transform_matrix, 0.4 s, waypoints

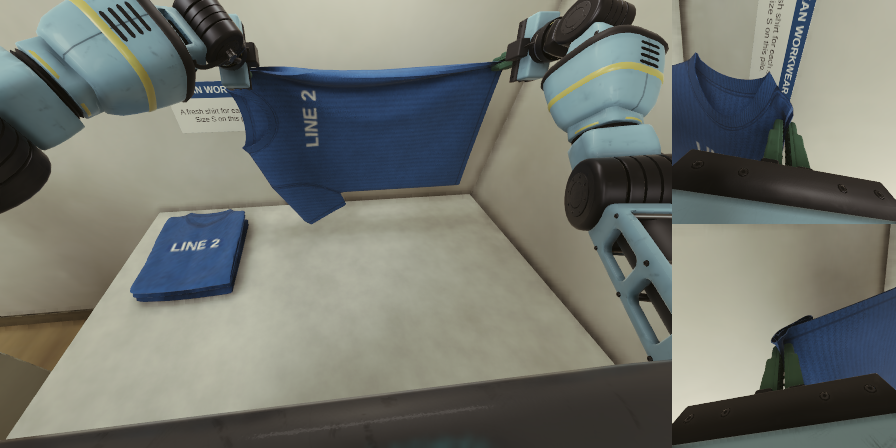R 755 -477 530, 91 1 -41, -41 0 -91, 4. L 758 132 528, 91 1 -41, 41 0 91, 6. Base. Head -6 43. Camera 99 -8 644, 73 -7 -68, -10 -99 0
right matrix: 0.008 -0.409 0.913 0.755 -1.000 0.000 0.009 -0.477 -0.003 -0.913 -0.409 0.530; gripper: 0.004
left matrix: -0.007 0.410 0.912 0.758 1.000 0.000 0.008 0.132 0.003 0.912 -0.410 0.528; gripper: 0.006
base: 0.000 0.000 0.000
head: -0.101 0.752

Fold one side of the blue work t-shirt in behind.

right matrix: 0.009 -0.319 0.948 0.778 -1.000 0.004 0.011 -0.470 -0.007 -0.948 -0.319 0.551; gripper: 0.000
left matrix: -0.014 0.321 0.947 0.777 1.000 0.002 0.015 0.140 0.003 0.947 -0.321 0.550; gripper: 0.007
head: -0.098 0.751
